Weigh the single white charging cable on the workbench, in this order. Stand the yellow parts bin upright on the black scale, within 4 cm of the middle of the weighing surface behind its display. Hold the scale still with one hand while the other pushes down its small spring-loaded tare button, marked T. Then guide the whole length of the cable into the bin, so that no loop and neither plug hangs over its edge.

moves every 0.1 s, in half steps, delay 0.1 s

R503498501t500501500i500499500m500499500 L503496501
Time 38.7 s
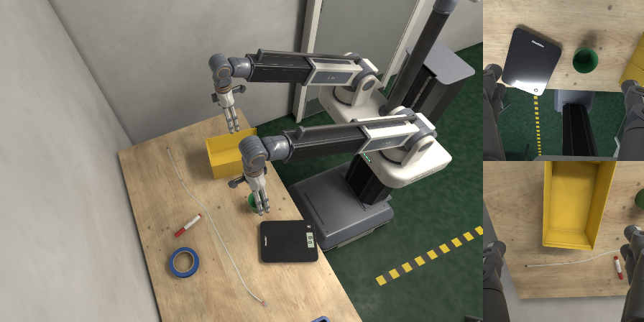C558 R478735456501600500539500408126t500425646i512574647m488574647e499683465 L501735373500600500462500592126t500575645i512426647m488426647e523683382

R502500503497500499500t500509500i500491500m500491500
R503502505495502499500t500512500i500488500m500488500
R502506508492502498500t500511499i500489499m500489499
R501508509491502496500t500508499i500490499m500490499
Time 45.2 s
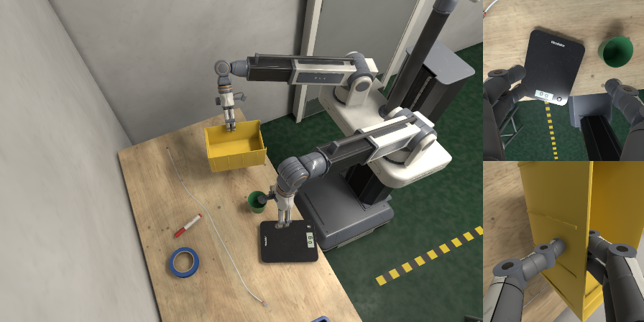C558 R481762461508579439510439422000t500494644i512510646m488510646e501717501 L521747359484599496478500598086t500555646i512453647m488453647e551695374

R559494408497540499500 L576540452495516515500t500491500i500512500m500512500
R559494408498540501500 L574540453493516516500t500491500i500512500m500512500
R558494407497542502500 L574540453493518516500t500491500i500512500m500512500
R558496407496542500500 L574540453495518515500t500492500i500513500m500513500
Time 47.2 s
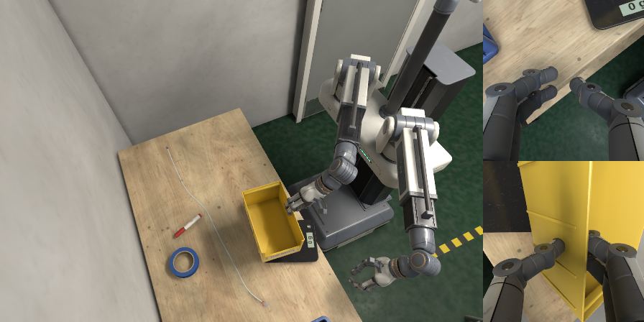C558 R536761364440579485424438481000t500494644i512510646m488510646e580716398 L586786314438578503529519594013t500516645i512486647m488486647e629738337

R542518430498532501500
R527542456498522501500
R513560478
R505560497501502502500
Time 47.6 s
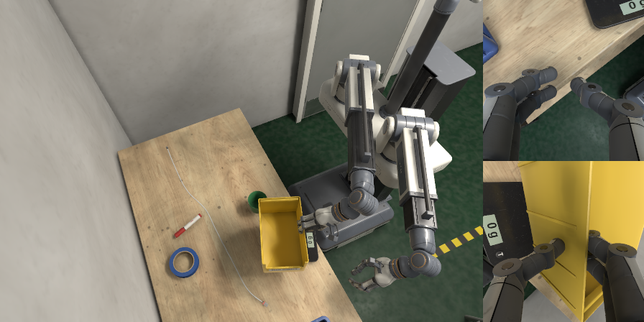C558 R545766350438578499422438499000t500494644i512510646m488509646e587720375 L586786314438578503528519594014t500516645i512485647m488485647e629738337

R503546501
R501524502
R501506502498500501500
hold
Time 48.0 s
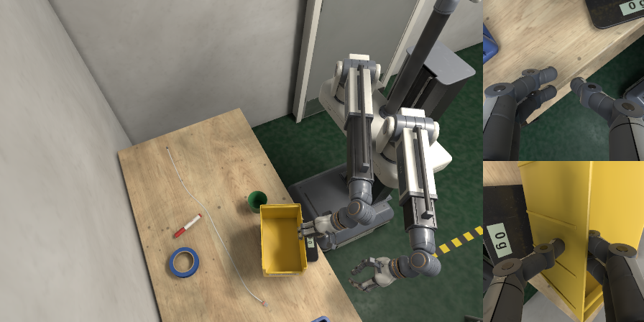C558 R545776349438578500422438499000t500494644i512510646m488510646e588729374 L586786314438578503528519594014t500516645i512485647m488485647e629738337

hold
hold
R500496504
R499496505t500525484i500475486m500475486 L500494504
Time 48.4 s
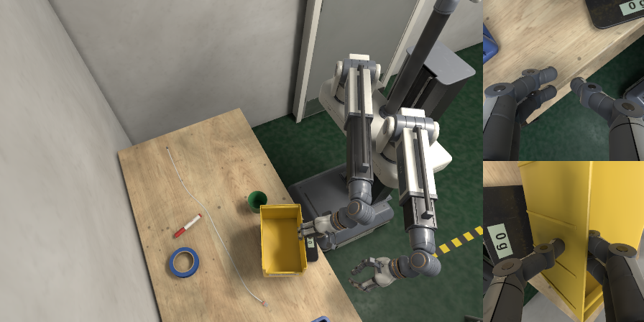C558 R545776349438579500421438500000t500494644i512510646m488509646e587729374 L586786314438578503528519594014t500516645i512485647m488485647e629738337

hold
hold
hold
R503506510501502502500
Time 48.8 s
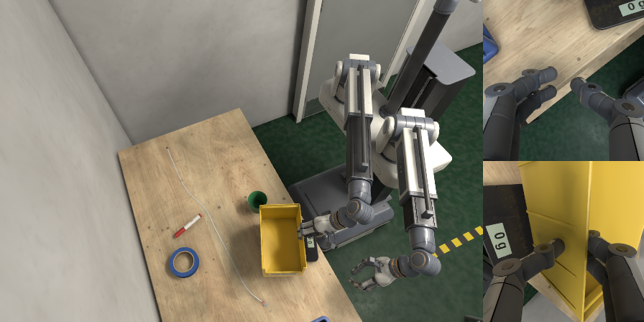C558 R545776349438579500421438500000t500493644i512510646m488509646e587729374 L586786315438578503528519594014t500516645i512485647m488485647e629737338

R503516517501504502500 L502496503
R502518515
R501516509498502501500t500520489i500481490m500481490
R500514504t500507497i500493497m500493497
